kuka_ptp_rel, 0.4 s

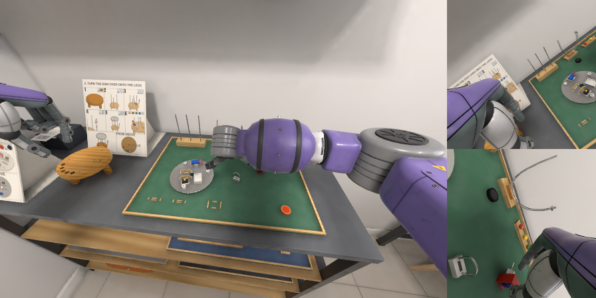R joints 111 21 -94 97 35 -108 60, 567 -118 56, -2 -62 -79, 100 -3 0, 15, tips 15 26 125, 16 68 126, 6 43 75, -10 40 66. L joints 130 89 -69 124 91 -83 28, 421 332 250, 1 0 -100, -99 15 0, 16, tips 15 -25 124, 15 -69 126, 7 -44 74, -10 -40 66. Torso joints 386. Base. Head 0 39. Camera 186 0 426, 78 0 -63, 0 -100 0

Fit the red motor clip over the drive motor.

R: PTP_REL {A1 -1.09, A2 0.44, A3 -0.15, A4 -0.76, A5 -0.45, A6 0.81, A7 0.33}
R: GRIP(14.5)
